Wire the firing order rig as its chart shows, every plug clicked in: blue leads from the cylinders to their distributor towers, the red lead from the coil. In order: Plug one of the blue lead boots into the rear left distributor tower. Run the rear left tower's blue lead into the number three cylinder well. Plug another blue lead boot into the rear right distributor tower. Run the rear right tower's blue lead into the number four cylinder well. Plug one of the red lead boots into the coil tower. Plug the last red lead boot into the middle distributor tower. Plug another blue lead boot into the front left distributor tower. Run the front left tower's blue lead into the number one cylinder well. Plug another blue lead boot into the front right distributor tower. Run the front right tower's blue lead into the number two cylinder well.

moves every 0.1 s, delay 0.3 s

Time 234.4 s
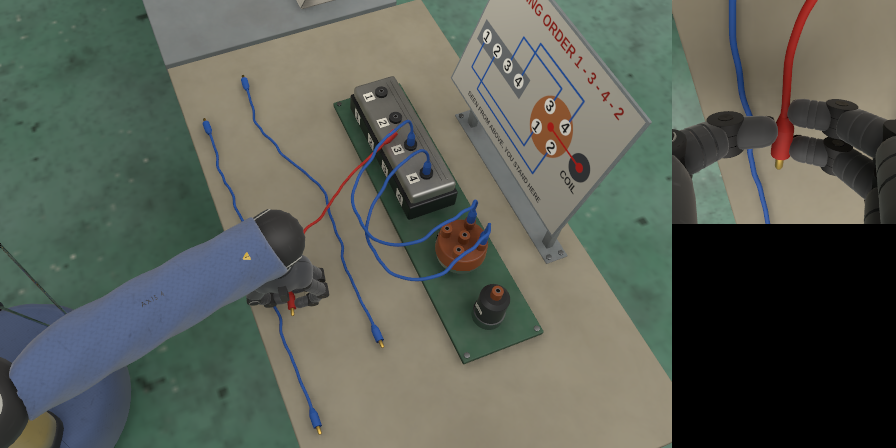C558 R472798394507599510598492517007t500484657i515512660m485515660e392688311

R483481457515505494500
R485482453516505494500
R488483450516506493500e428519501
R491484448516506493500e434541517
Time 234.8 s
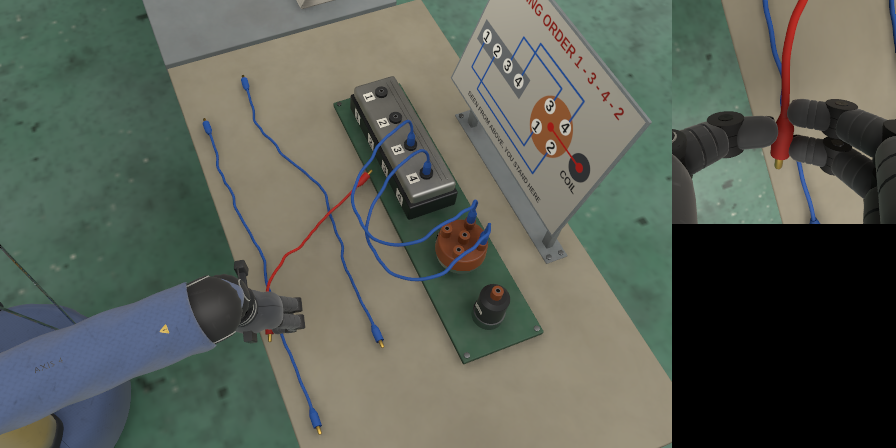C558 R463788376517594530598480506007t500484657i515512660m485514660e362684297

R492486448516506494500e447550527
R493487448516506494500e464539524
R497489450516506494500e479519513
R504489452516506494500e495506504
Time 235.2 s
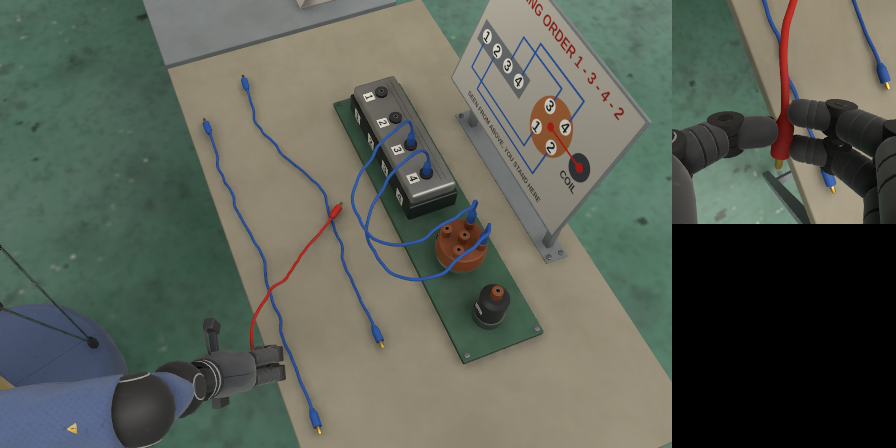C558 R459780354529582549595471492007t500484657i515512660m485514660e331691297

R513490456516505494500
R522491459516506494500i500485492m500485492
R529492462516506493500t500514493i500487493m500487493
R534493465515506493500
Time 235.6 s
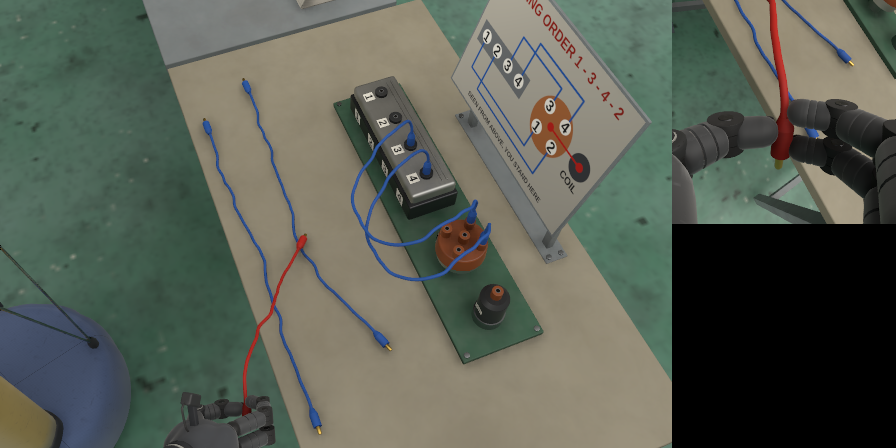C558 R459775335539568562592467478007t500484657i515512660m485514660e319701303

R537493470514506494500t500516491i500485491m500485492
R539494479513507495500t500517490m500484491
R541495491512508496500i500484491
R542495504510508497500
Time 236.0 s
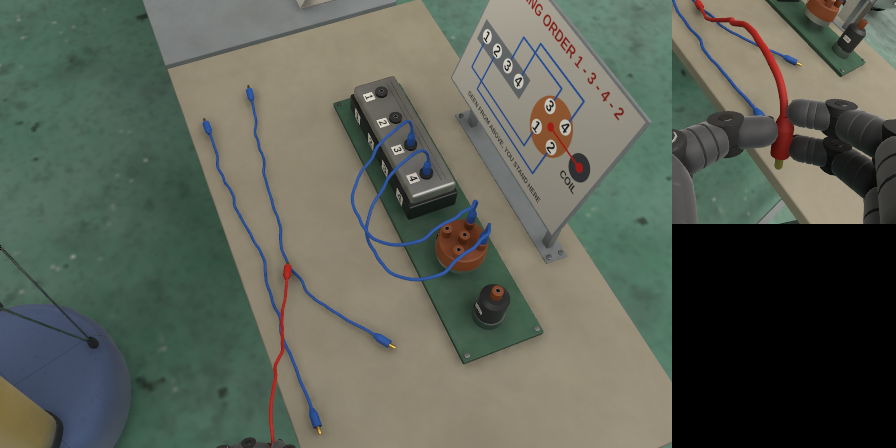C558 R473771316552545573585466460007t500484658i515512661m485514660e331702303

R544494514508509497500
R546495521506510498500
R546496525506510499500e521531529
R546495527506510499500e522531531
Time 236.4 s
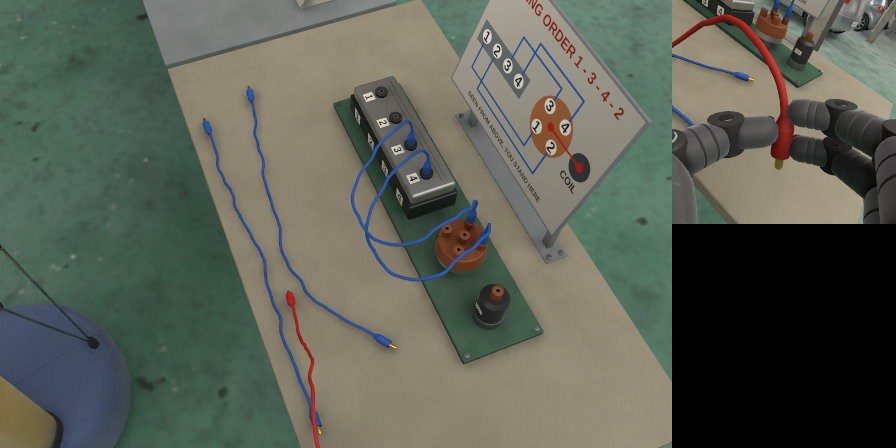C558 R492769312562529573578469446006t500484657i515511661m485514660e349704306

R543495530506510499500e517530532
R540493534506510499500e511528530
R535493538506511499500e506531534
R530493542506511499500e504535540
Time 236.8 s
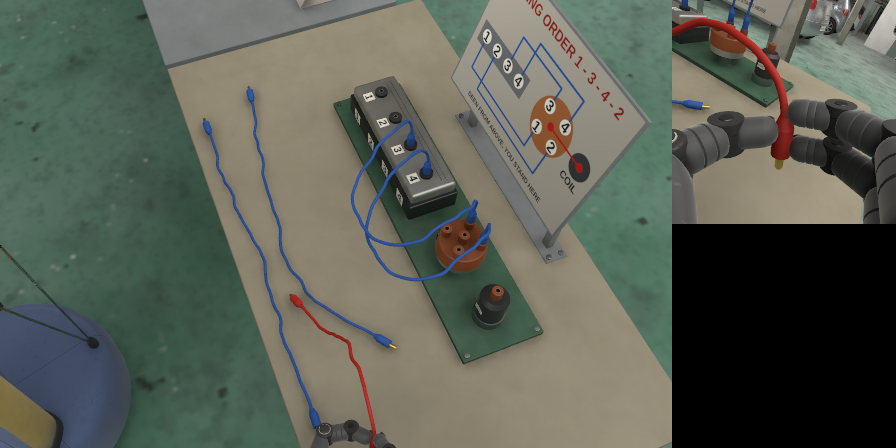C558 R513768322572521567570473433006t500484657i515511661m485514660e357716317

R528492545507510499500
R527492547507510499500
R527492548506510499500
R527492547506510499500
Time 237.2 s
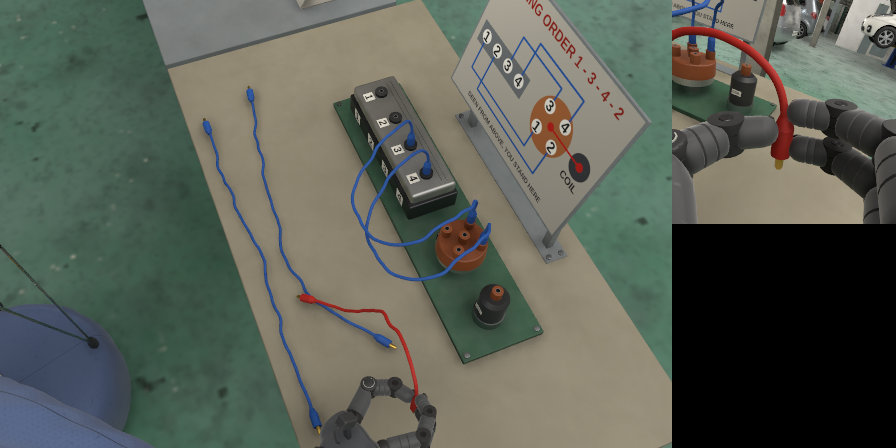C558 R527766336579515559561479424006t500484657i515511661m485514660e360729331

R528492547507510499500
R528493548507510499500
R528494548506510499500
R528496547506510499500
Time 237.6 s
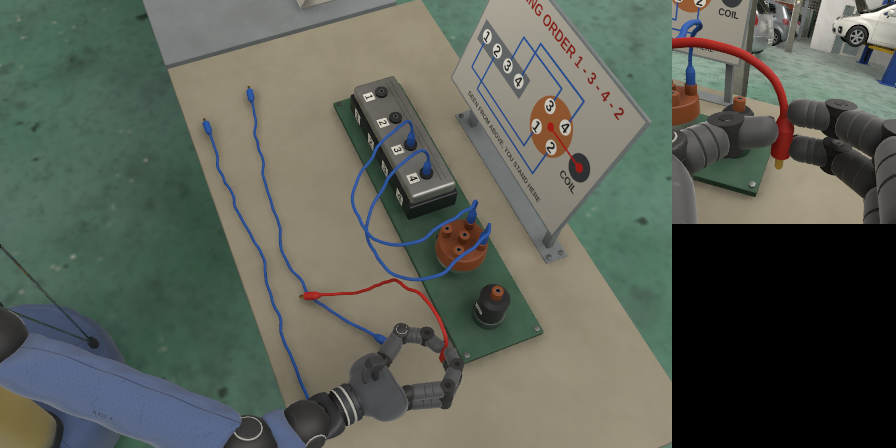C558 R542764358587508548548487414006t500484657i515511661m485514660e362742350

R527496544506510499500
R526499539505508499500
R524503531504506499500
R521505523503505500500
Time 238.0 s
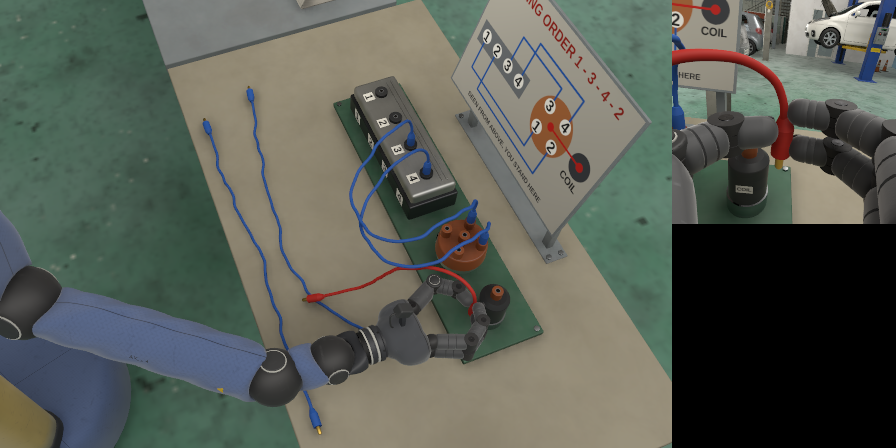C558 R553762375593503538538494408006t500484657i515511661m485514660e368751372

R515507515
R509505509
R504502503500501500500
R500500501
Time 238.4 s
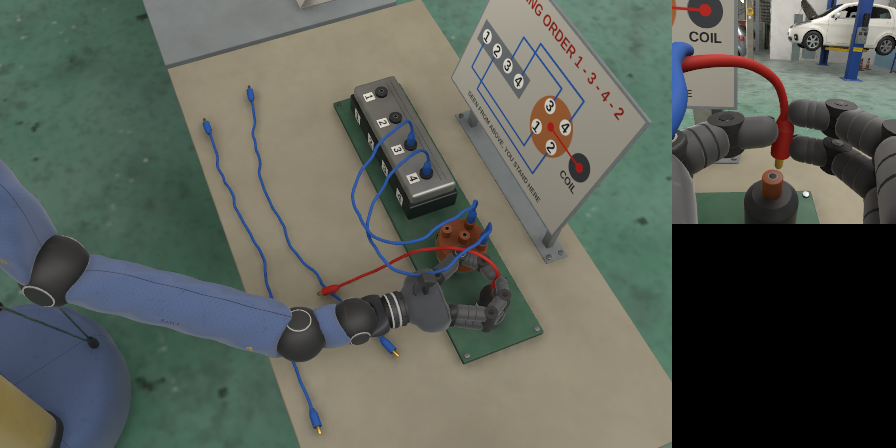C558 R566765389596500529529500404006t500484657i515511661m485514661e375754388

hold
Rt500515491i500485491m500485492
Rt500512494i500488493m500487494
R499498501m500488494
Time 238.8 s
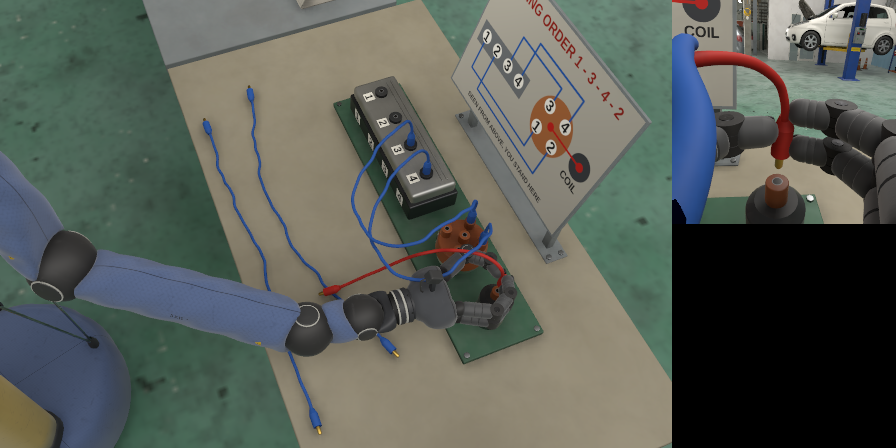C558 R568766390596500528528500404006t500484657i515512661m485514661e378753390

Rt500514492i500487492m500486492
Rt500512494i500488493m500487493
Rt500513493i500487492
Rt500515492i500486492m500485492
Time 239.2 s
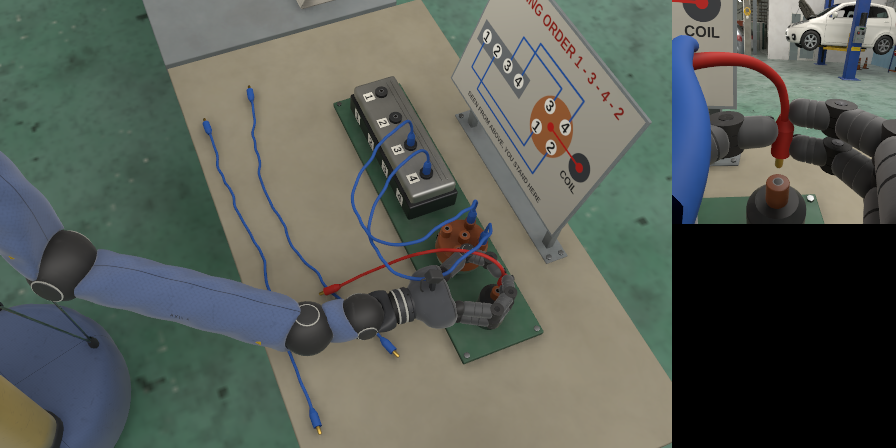C558 R568766390596500528528500404007t500484658i515512661m485515661e378753390

Rt500516491i500484491m500484491
Rt500517490i500484490m500483490
Rt500515491i500485491m500485491
Rt500517490i500484490m500483490
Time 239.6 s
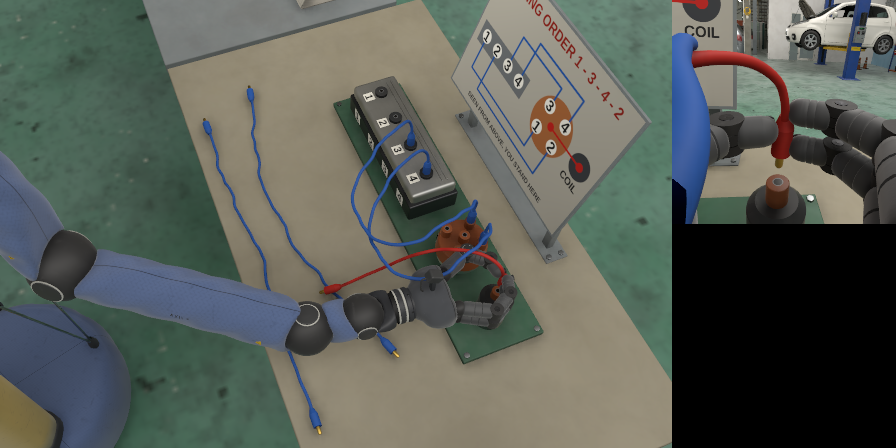C558 R568766390596500528528500404007t500484658i515512661m485515661e378753390

R498500501t500514492i500486491m500485492
R496502501498500499500t500513493i500487492m500487492
R495504501496500498500
R495505501495500498500t500512494i500488493m500487493
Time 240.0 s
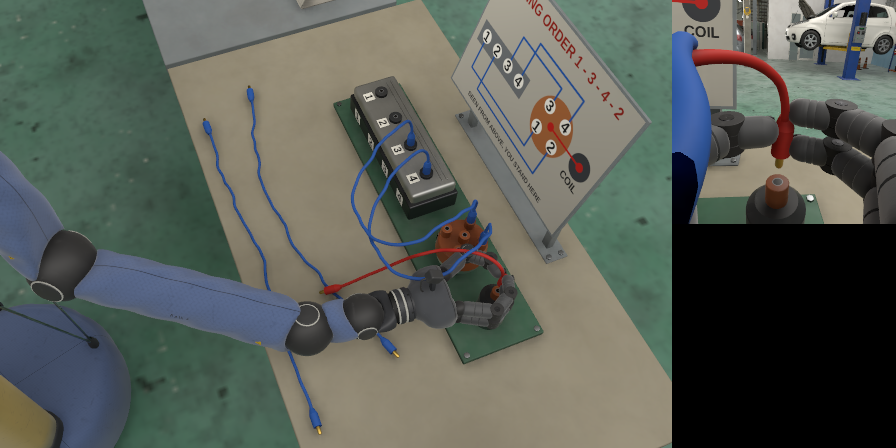C558 R568766390596500528528500404006t500484658i515512661m485514661e378753390

R497505501496500498500t500514493i500486492m500486492
R501505502t500513493i500487492m500487493
R503504502t500515492i500486491m500485492
R502502501t500516491i500484491m500484491
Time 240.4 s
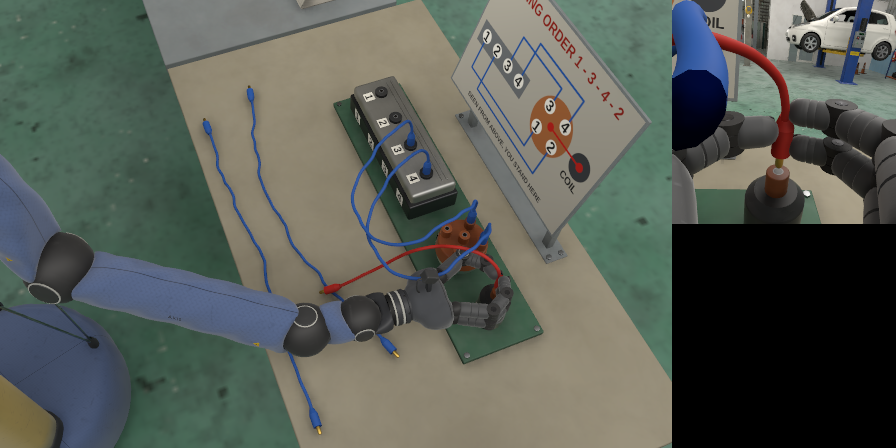C558 R567769390596499528528494404007t500484658i515512661m485515661e377753389

R499502501t500517490i500484490m500483490
R498504501
R498506501
hold
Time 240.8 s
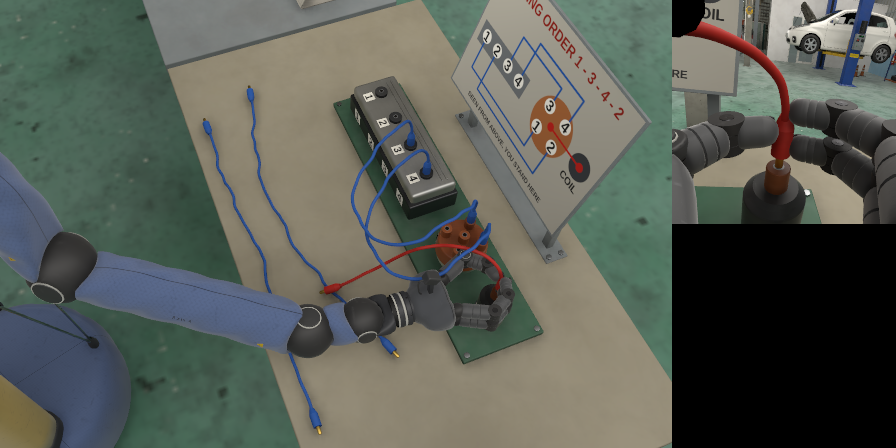C558 R568771390596499528528493404006t500484658i515512662m485515661e379753389

hold
hold
hold
hold
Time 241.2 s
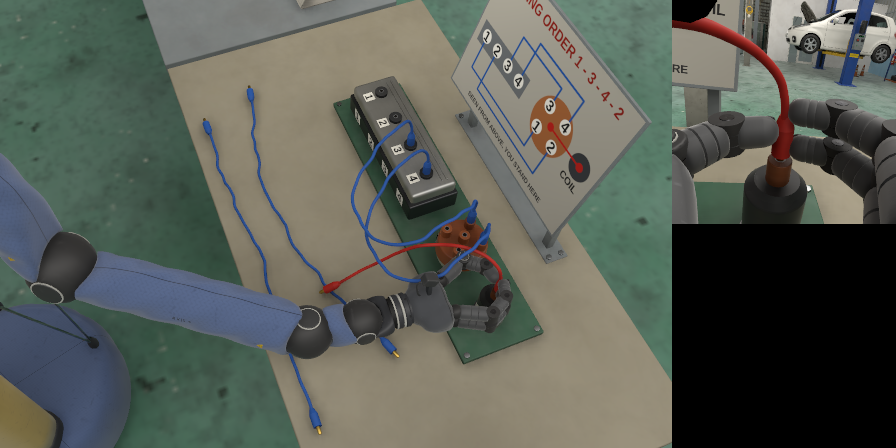C558 R568772390596499528528493404006t500485657i515512661m485515661e379753389

hold
Rt500516491m500484491
Rt500510495i500491494m500490494
Rt500501499i500501497m500498497
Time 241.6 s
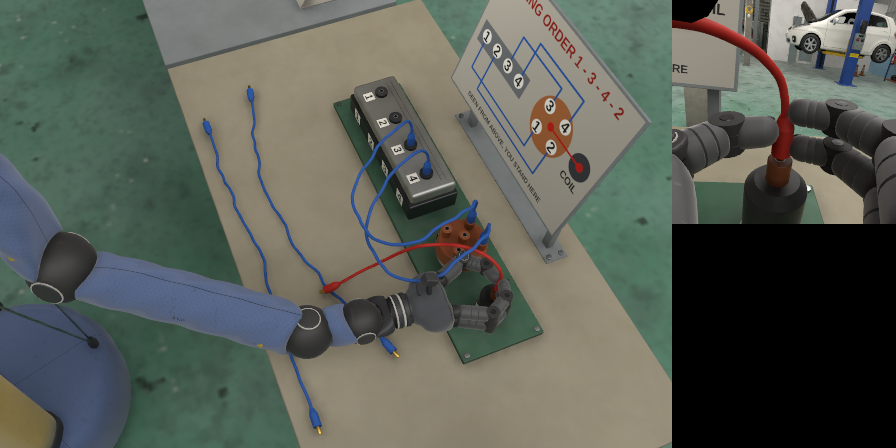C558 R568772391596499528528493404006t500485657i515512661m485515661e379753389

Rt500497501i500505499m500502499
Ri500505499m500502499
Rt500497502i500504499m500501499
R499497500502500501500t500498501i500501500
R499492499505500502500
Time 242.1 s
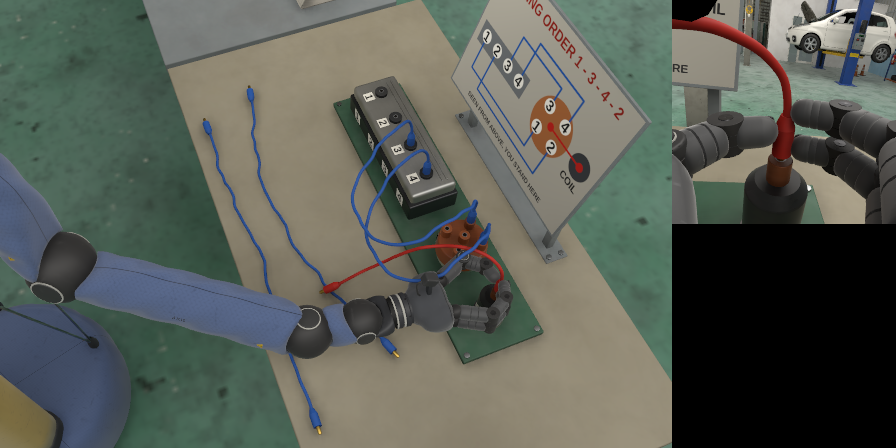C558 R568773391596499528528493404010t500483657i515515661m485517661e379753389

R499489499506500502500t500500499
Rt500501500
R499497501501500501500t500501500
hold
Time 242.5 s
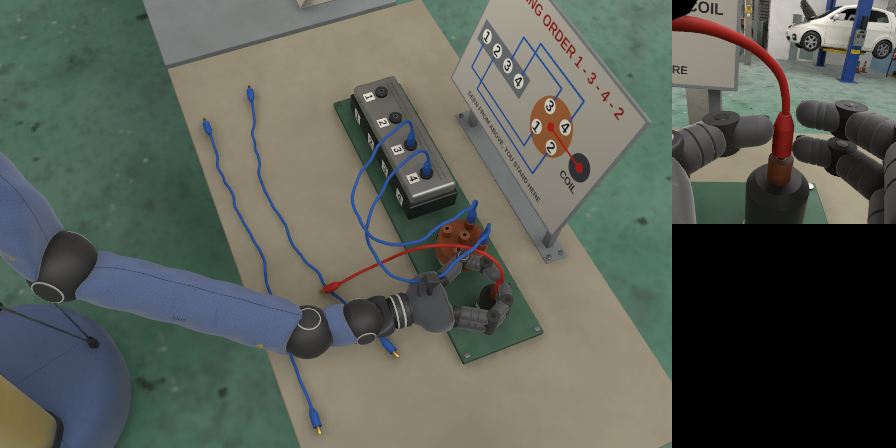C558 R568772390596500528528497404015t500480659i515518660m485518660e379753390

Rt500505500i500495500m500495500
hold
Rt500499500i500495500m500500501
Rt500498499i500495499m500501499
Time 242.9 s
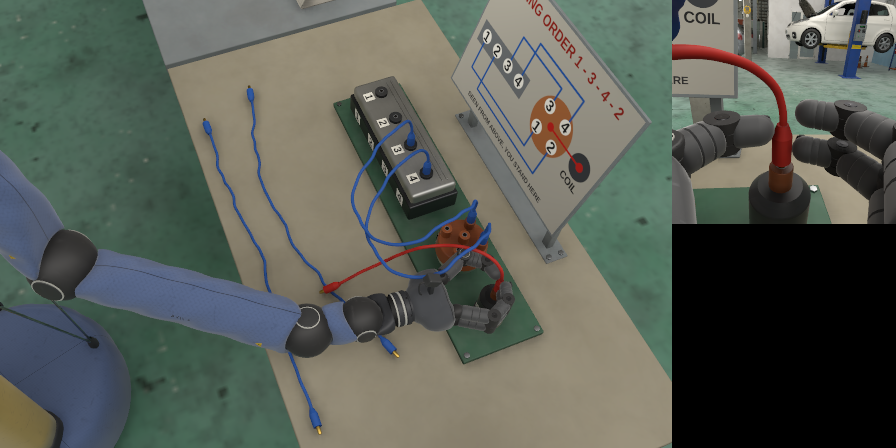C558 R568771390596500528528500404014t500481659i515517660m485518660e379753390

Ri500495500
Ri500495500
Ri500495500
Ri500495500
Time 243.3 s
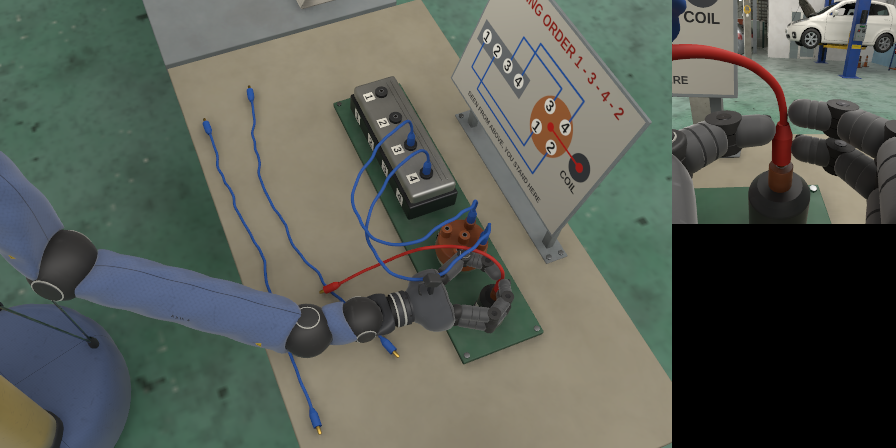C558 R568771390596501528528500404010t500482659i515512660m485517661e379753390

Rt500501499i500497499
Rt500507497i500495497m500496499
Rt500514493i500490494m500490496
Rt500519489i500486490m500486493
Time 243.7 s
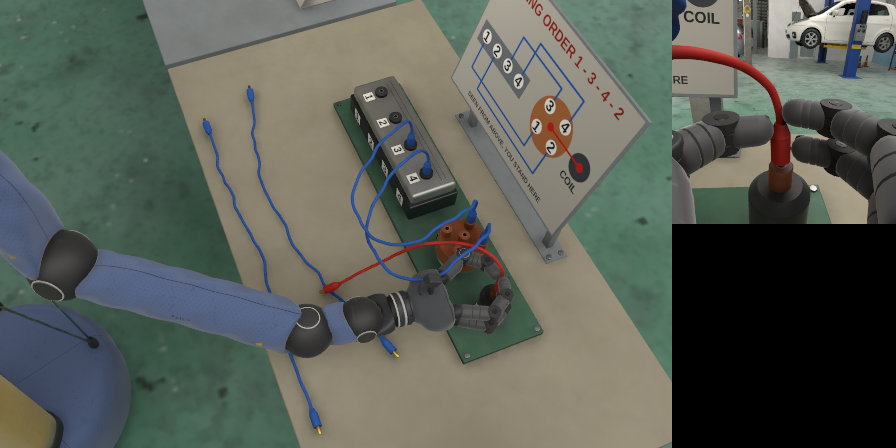C558 R568771390596500528528500404010t500480659i515508661m485517660e379753390

Rt500518490i500486491m500487493
Rt500517490
R499499500i500486492m500486493
R499501500
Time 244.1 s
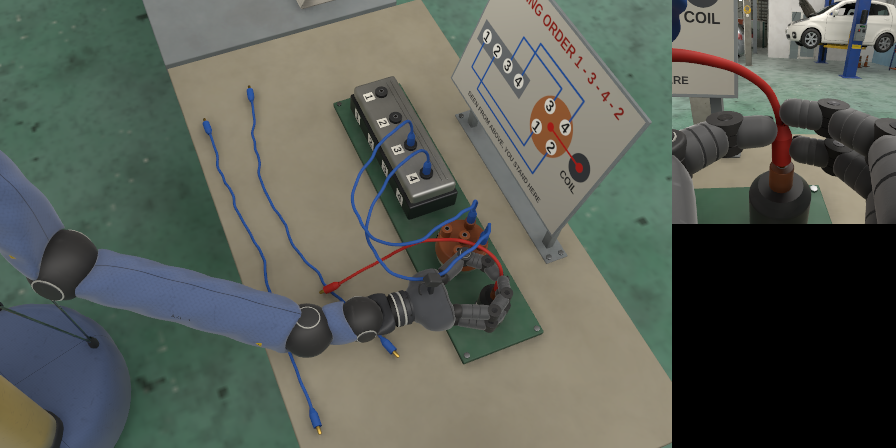C558 R568771390596500528528500404004t500484658i515506660m485515659e379753390

R499503500t500517490
R499506500
R499508500
R499510500i500486491
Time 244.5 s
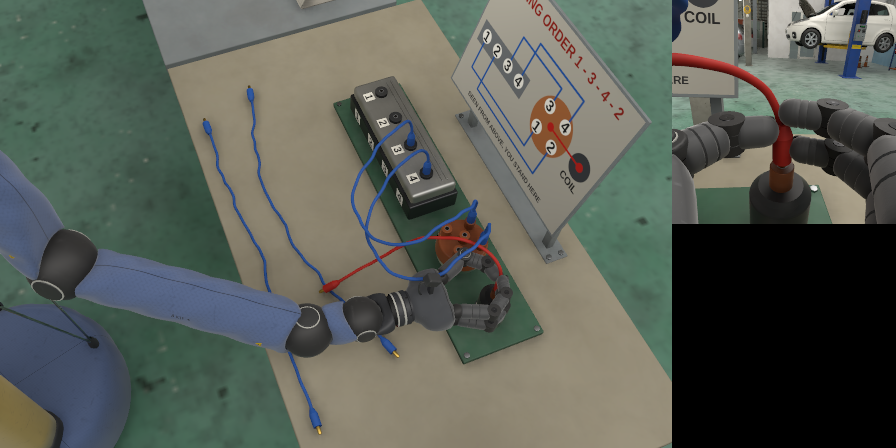C558 R568771390596500528528500404003t500485658i515505660m485515659e379753390

R499510500m500485493
hold
R499504500
R499500500
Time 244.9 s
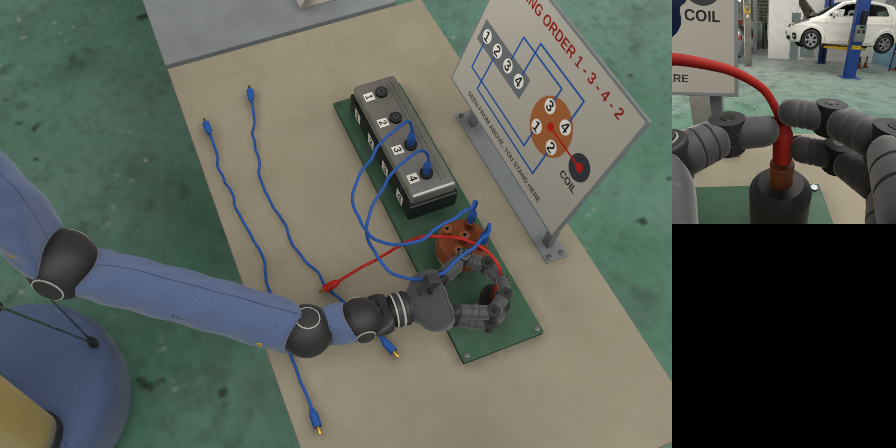C558 R568772390596500528528500404003t500485658i515505660m485515659e379753390

R499497500
R499497500t500518489
hold
hold
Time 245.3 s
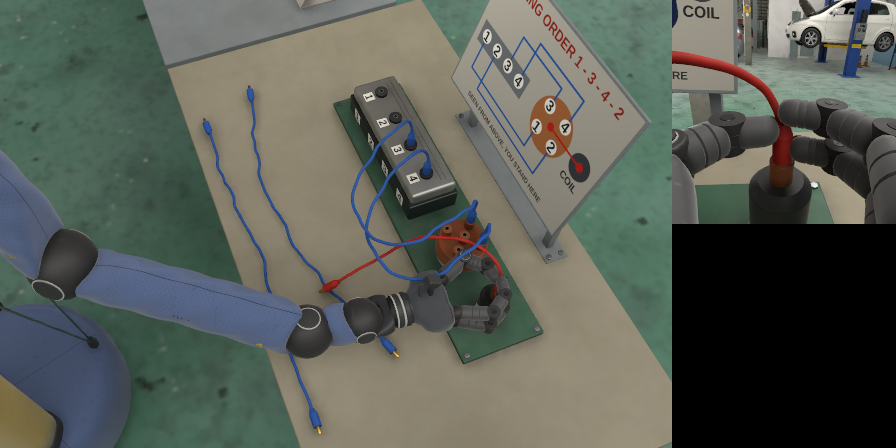C558 R568772390596501528528500404003t500485658i515505660m485515660e379753390

Rt500516490i500487492m500486493
Rt500508495i500497496m500493496
Rt500496500i500511499m500503499
Rt500491502i500517500m500508500
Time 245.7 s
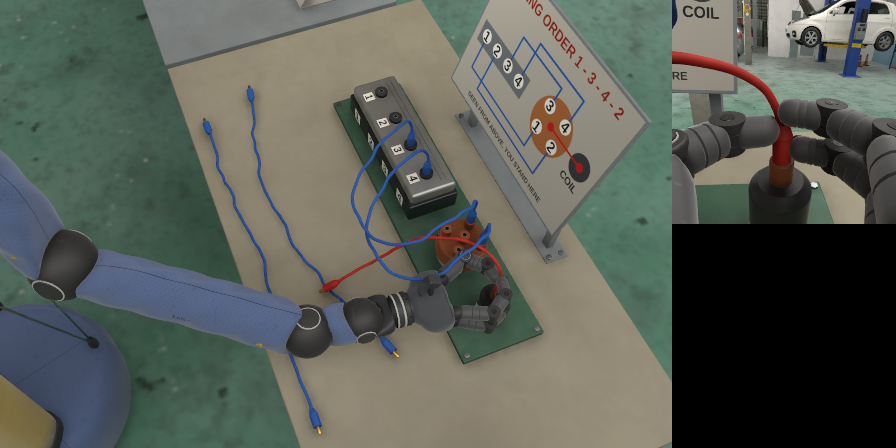C558 R568772390596501528528500404003t500485658i515505660m485515660e379753390

Rt500490502i500516500m500508501
Rt500493500i500510500
R499498501t500498499i500503500m500502500
hold
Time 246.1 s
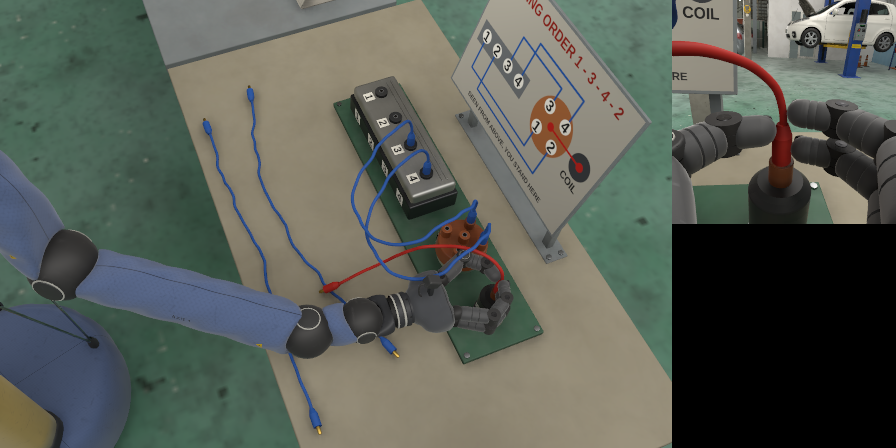C558 R568772390596501528528500404013t500481658i515514660m485518659e379753390

Re506499505
Re508500511
Re509500515
Re510499516
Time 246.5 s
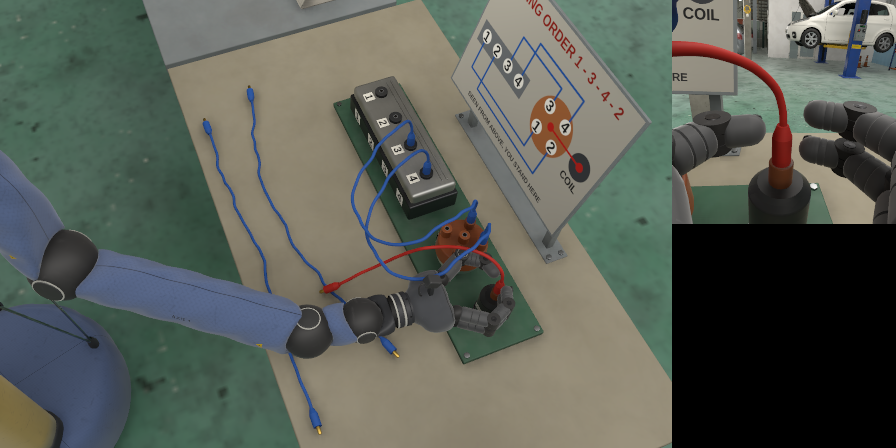C558 R568772390596500528528500404026t500475659i515523660m485523660e379753390

R498497499e508499513
R494497499e503500507
R489496497
R481495495
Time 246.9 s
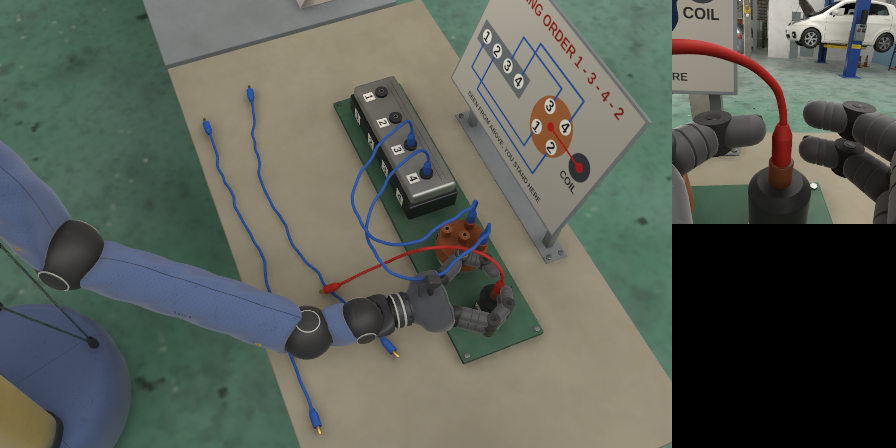C558 R568772390596500528528500404026t500475659i515523660m485523660e380754396

R473494492
R464494490
R458492488500500500500
R453491487499500503500
